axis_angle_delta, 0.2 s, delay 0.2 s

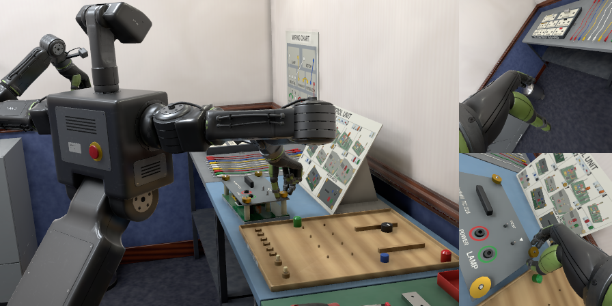R 399 -270 83, 0 -1 -100, 100 -3 0, 33, tips 15 23 124, 24 71 125, 6 71 125, -10 40 66, -22 39 59. L 299 500 322, 0 0 -100, -94 -35 0, 96, tips 15 12 123, 21 -106 124, 4 -106 125, -13 -107 122, -28 -104 102. Base. Camera -821 -1066 579, 75 61 -25, 62 -78 -5

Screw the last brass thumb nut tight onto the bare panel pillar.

right position: -0.1 0.0 -0.1; rotation: 0.01 0.00 1.00 35.2; gripper: 3.3; thumb: 0.0 -0.1 -0.1; index: 0.0 0.0 0.0; middle: 0.0 0.0 0.0; ring: 0.0 0.0 -0.1; little: 0.0 0.0 0.0
left position: 0.0 0.0 0.0
base: 0.0 0.0 0.0
